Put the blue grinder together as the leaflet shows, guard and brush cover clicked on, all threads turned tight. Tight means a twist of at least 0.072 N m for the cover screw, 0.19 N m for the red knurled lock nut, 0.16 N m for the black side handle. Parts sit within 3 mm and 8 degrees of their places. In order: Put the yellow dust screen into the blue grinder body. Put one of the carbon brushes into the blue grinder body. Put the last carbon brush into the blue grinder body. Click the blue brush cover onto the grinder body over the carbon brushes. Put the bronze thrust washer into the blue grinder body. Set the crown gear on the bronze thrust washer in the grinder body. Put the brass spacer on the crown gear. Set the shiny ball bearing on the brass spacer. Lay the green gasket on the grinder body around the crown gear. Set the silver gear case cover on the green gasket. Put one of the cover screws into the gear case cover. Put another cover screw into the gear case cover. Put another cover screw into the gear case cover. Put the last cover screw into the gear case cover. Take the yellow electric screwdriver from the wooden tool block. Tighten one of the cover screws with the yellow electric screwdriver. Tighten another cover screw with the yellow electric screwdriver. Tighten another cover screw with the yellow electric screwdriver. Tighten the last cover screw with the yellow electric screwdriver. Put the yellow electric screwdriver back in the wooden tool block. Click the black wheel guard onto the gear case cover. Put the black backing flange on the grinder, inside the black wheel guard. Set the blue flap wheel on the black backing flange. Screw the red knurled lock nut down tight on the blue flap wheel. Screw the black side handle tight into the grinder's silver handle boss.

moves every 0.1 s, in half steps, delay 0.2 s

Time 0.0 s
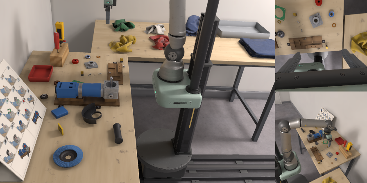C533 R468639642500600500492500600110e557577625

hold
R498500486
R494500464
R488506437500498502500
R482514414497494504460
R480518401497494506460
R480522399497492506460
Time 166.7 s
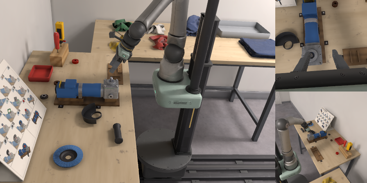C533 R479668557453588499493497600066e561577617

R435474572
R435474574500502498500
R433474574498502498500
R433476574499502496500
R434476576
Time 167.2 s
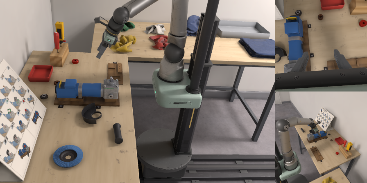C533 R461660578455589499494498600066e561577621

R434478576501502496500
R435478574
R433478574501502496500e460508473
R434478576e452510470
R433480574498502498500
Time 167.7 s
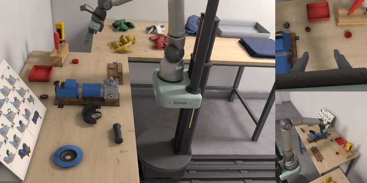C533 R442654599459591500496499600066e554578617

R434482576499502496500
R432482576
R433484574500502498500
R432484576500502498500
R432486576500502498500
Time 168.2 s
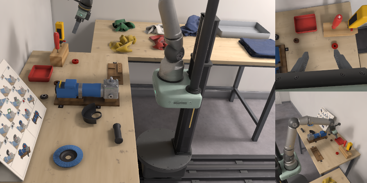C533 R424648620462593499497499600066e537582611

R432488578500502498500
R432492578498502498500
R432496576498502498500
R435498574500502498500
R440504567
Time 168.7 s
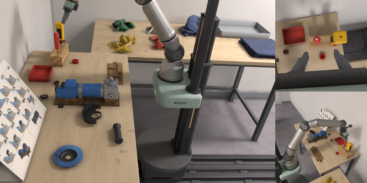C533 R405645641465594499499500600066e514593615

R455508551
R470510533
R483506515
R495502505500500500500
hold
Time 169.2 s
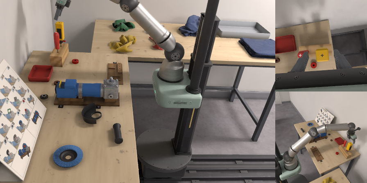C533 R392647656466594500499500600066e497608626

hold
R502520498
R504540499500500502500
R502558498
R500570500
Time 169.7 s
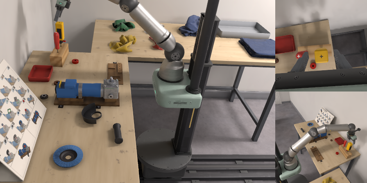C533 R392650656466594500499500600066e496608627

R498564500
R500550498
R502534498
R500522500
R500510500e495504491
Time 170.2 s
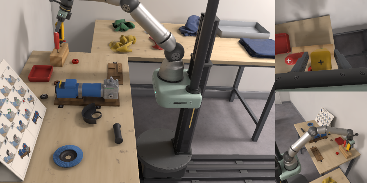C533 R392666656465594499499500600066e497607624

Re497504491
hold
R500500502
R500500500500500500460
R500500500500500500460
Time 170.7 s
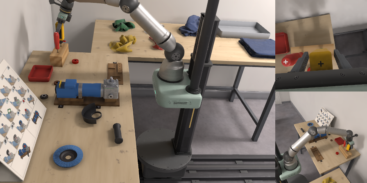C533 R392668656465594500499500600066e497608623

R500500500500500500460
R500500500500500500460
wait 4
R500490500
R500478500
R500454500
